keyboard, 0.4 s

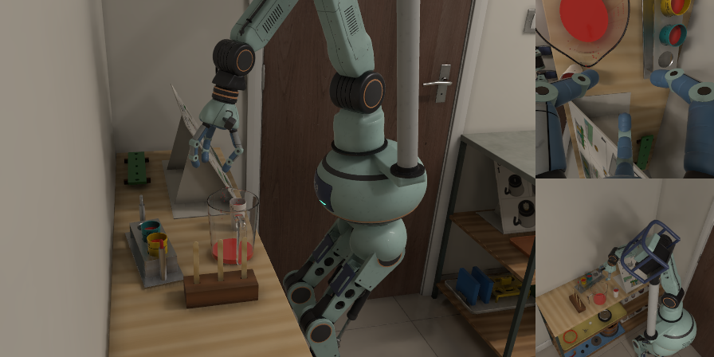R -124 489 1184, -22 96 -17, -96 -18 22, 66, tips 0 -41 146, 35 20 146, -36 21 147. Base. Camera 697, 1 41 91, 100 -3 0

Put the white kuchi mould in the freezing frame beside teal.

> d54 f46 w41 i1 l2
